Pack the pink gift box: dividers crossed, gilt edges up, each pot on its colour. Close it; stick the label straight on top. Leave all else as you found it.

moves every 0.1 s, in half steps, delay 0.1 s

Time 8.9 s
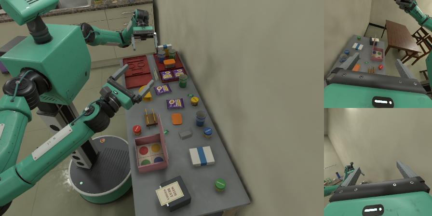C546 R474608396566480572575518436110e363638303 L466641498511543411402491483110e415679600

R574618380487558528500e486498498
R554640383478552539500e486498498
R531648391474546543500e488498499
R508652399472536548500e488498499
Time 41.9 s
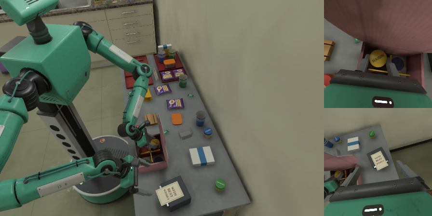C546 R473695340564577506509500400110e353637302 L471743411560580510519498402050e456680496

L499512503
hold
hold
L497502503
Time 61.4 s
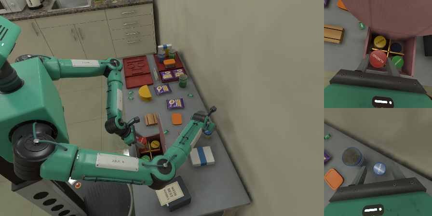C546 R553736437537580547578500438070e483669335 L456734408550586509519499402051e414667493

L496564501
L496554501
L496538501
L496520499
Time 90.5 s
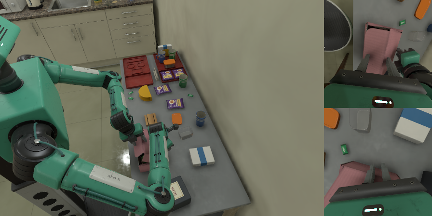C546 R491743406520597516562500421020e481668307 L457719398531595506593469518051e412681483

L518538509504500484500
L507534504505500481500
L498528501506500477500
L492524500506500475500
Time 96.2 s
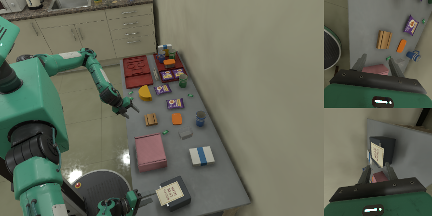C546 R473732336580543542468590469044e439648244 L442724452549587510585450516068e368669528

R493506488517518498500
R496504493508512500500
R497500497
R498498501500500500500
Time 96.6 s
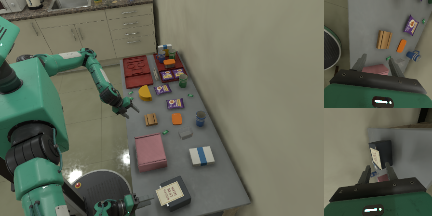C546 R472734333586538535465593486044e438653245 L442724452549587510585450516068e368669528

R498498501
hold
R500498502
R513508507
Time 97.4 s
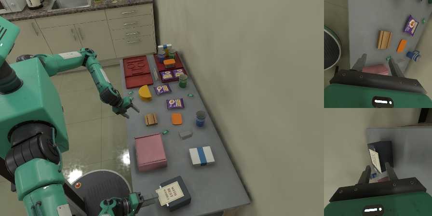C546 R478737336586538534465593486044e440656246 L442724452549587510585450516068e368669528

R524498512
R515498508
hold
hold
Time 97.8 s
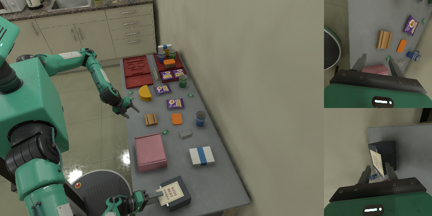C546 R482737338586538534465593486044e441657247 L442724452549587510585450516068e368669528

R496498499500500498460
R496498499500500498460
R498498501500500500465
R498498501
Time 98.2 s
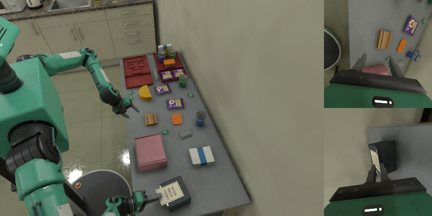C546 R482737338586537535466593486002e441657247 L442724452549587510585450516068e368669528

R498496501
R494480499
R488458497
R481438495
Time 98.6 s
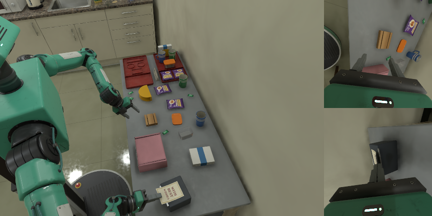C546 R482734338586537535465593486000e441656247 L442724452549587510585450516068e368669528

R481426502
R490432533
R500448568500502498500
R508468595500504500500
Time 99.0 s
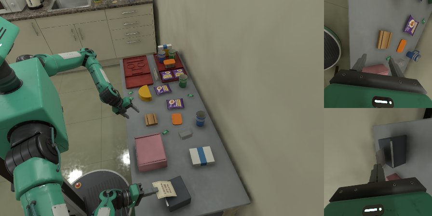C546 R479721341586537534465593486000e440649245 L442724452549587510585450516068e368669528

R511480608500504500500e533600560
R511486612e537604575
R506486611500504498500e535606585
R486488606500510500500e525616599
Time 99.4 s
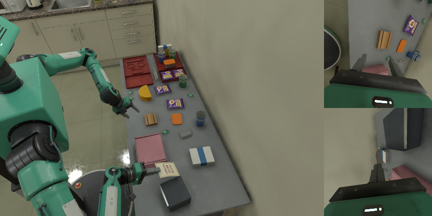C546 R482717363587538532465593487000e446668255 L442724452549587510585450516068e368668528

R463490600500514500500e513622614
R446502594500514500500e497618621
R437514589500514498500e484608622
R433522587500512498500e474596621
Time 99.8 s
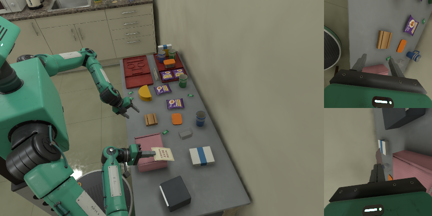C546 R474717384589538524464593490000e449692278 L442724452549587510585450516068e368669528

R434526585500510500500e469582618
R443524572500508500500e469564600
R456516555500506500500e462548571
R474508529e469528536
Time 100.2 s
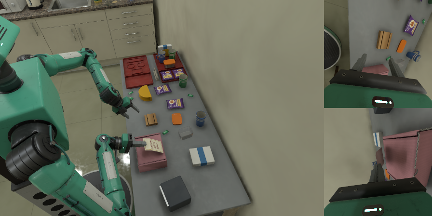C546 R462722401591537517464593493000e443709302 L442724453549587509585450516068e368669528

hold
hold
R500500498
R499502498
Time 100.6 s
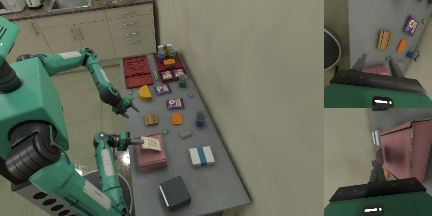C546 R460723403591537517463593493000e439713306 L442724452549587509585450516068e368668528

R495516497
R489530493500498500500
R485536492
R483536494
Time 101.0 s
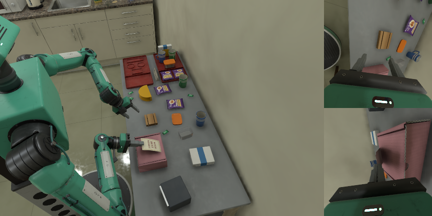C546 R459727402591537517463593493000e438713305 L442724453549587509585450516068e368669528

R483536496500498500500
R484534496
R489530495
R493524496e498502500
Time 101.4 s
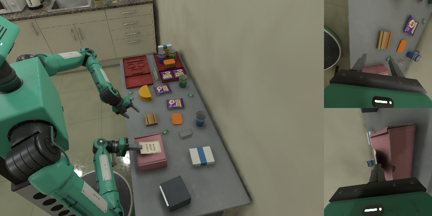C546 R456734402591537518464593492000e435714303 L442724452549587509585450516068e368668528

R497514497e503500503
hold
hold
hold
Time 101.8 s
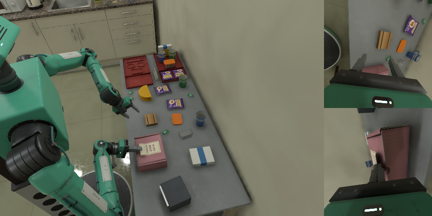C546 R455737401591537518464593492000e434715303 L442724453549587509585450516068e368669528

hold
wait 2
R499500496
hold
hold
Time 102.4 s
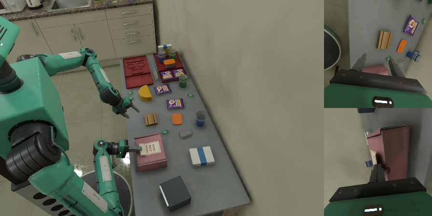C546 R455737401591537518463593492000e434714303 L442724453549587509585450516068e368669528

hold
R499490498500500500514
R499486498
R499488498
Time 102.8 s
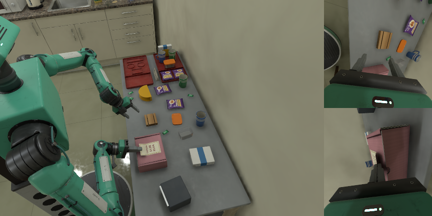C546 R455737401591537519463593492003e435714303 L442724453549587509585450516068e368669528

hold
hold
R496498499
R476496496
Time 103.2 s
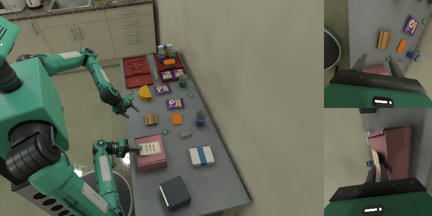C546 R455735401591537518463593492014e435714303 L442724452549587509585450516068e368669528

R461492492501502502500
R481484495499502514500
R516480504494500525500
R553482511494500532500e537484509
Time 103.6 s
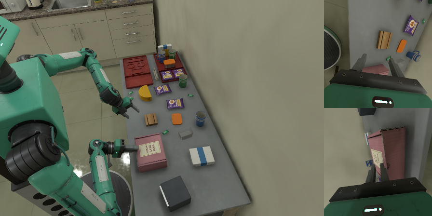C546 R451734400589541518460591492014e432716303 L442724452549587509585450516068e368669528

R575490514494500532500
R587498515495500530500
R589506516495500528500
R579512513496500524500
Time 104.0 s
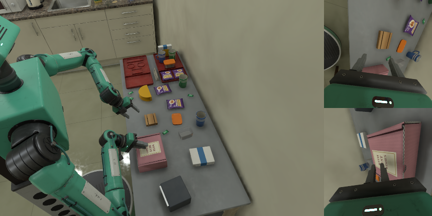C546 R465732403578561515441579488014e440712305 L442724453549587509585450516068e368669528

R565516512498500518500
R535520507
R514520501500500502500
hold
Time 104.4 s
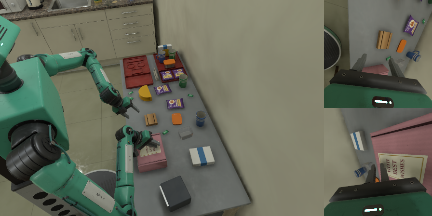C546 R478735406570570514431571486014e445709306 L442724452549587509585450516068e368669528

R499506498
hold
hold
R490492498
R479480495
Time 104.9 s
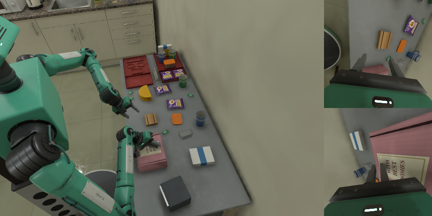C546 R479737406570570514431571486013e445709306 L442724452549587509585450516068e368669528

R457484491e496502499
R445496489
R457510489
R481518495
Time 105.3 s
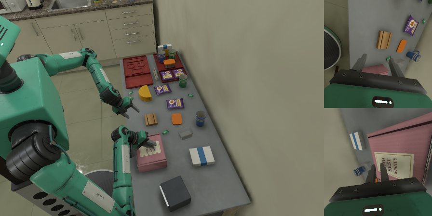C546 R471735405570571514431571486014e444710306 L442724452549587509585450516068e368669528

R497516497
R498504500
R490490498
R479480495
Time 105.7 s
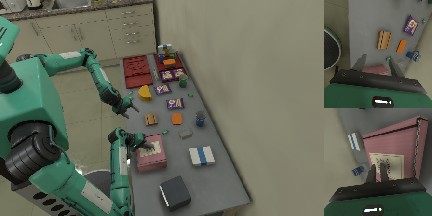C546 R469737404570570514431571486013e442711305 L442724452549587509585450516068e368668528

R459484492
R447498489
R459514492
R483520496
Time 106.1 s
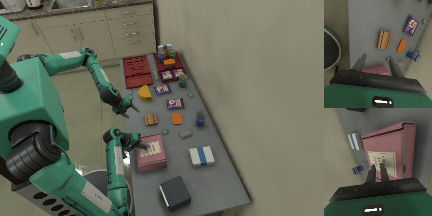C546 R462735403569571514431571486014e439712305 L442724452549587509585450516068e368669528

R499514498
hold
hold
R503474495
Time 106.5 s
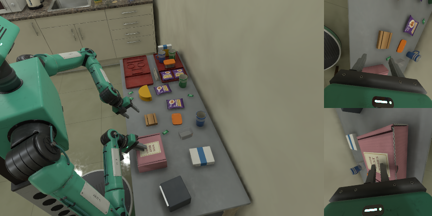C546 R460737402570570514431571486014e438713304 L442724452549587509585450516068e368668528

R511446488500500502507
R534442469499500506500
R559458446498500510533e539460450
R574474434498500508500e538448429
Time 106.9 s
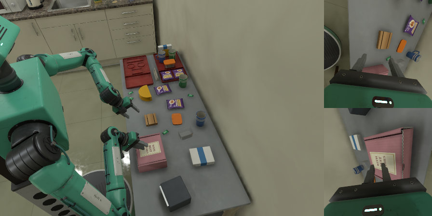C546 R463729400568572514429569486021e441711303 L442724453549587509585450516068e368669528

R579482429500500508500e532442421
R579486431500500508500
R578486433498500508500 L498498500
R565488446499500506500
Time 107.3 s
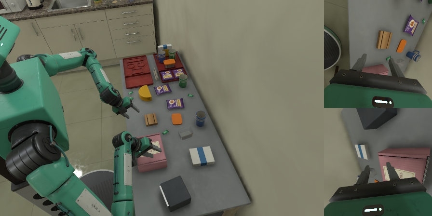C546 R479725386563576513425565485050e447700287 L442724452549587509585450516068e368669528

R552488457499500504500
R527492476500500502500
R508496492
hold
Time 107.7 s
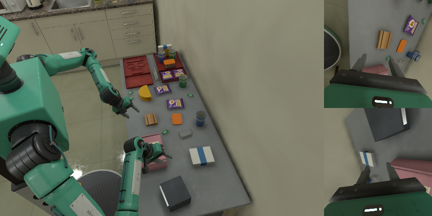C546 R490723377560579512423562485050e450691278 L442724452549587510585450516068e368669528

hold
hold
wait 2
R498500501
hold
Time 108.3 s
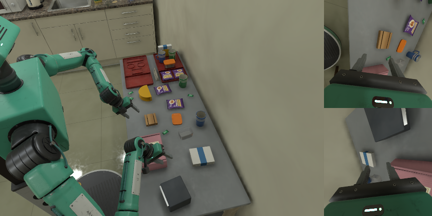C546 R490723377561579512423562484050e450691278 L442724452549587510585450516068e368669528

hold
hold
hold
hold
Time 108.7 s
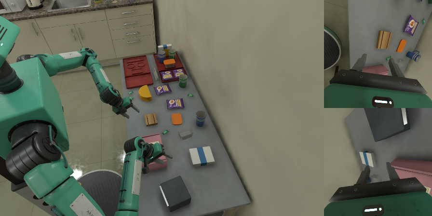C546 R490724377561579512423562484050e450691278 L442724452549587510585450516068e368669528

hold
hold
hold
hold
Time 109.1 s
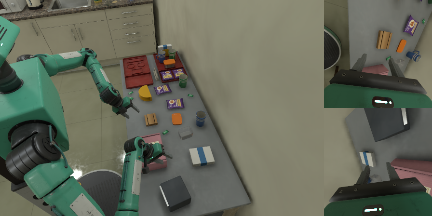C546 R490724377561579512423562484050e450691278 L442724452549587510585450516068e368669528

done
